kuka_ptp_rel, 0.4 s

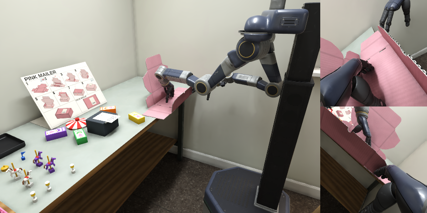R joints 14 -19 6 107 47 -41 -55, 426 -222 780, 39 9 -92, 89 21 40, 96, tips 15 -12 123, 21 106 124, 4 107 126, -13 107 122, -28 103 103. L joints -18 50 10 39 29 -76 -75, 582 -38 795, 2 -2 -100, -14 99 -2, 93, tips 14 9 124, 21 -98 126, 4 -101 124, -12 -101 122, -27 -99 105. Torso joints 572. Base. Camera -26 1152 1324, 46 -79 -41, -87 -49 -2

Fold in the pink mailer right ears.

R: PTP_REL {A1 -1.29, A2 9.55, A3 0.71, A4 -5.15, A5 -2.48, A6 -7.35, A7 1.10}
L: PTP_REL {A1 0.00, A2 -0.03, A3 0.00, A4 0.06, A5 0.00, A6 -0.03, A7 0.01}
L: GRIP(91.7)
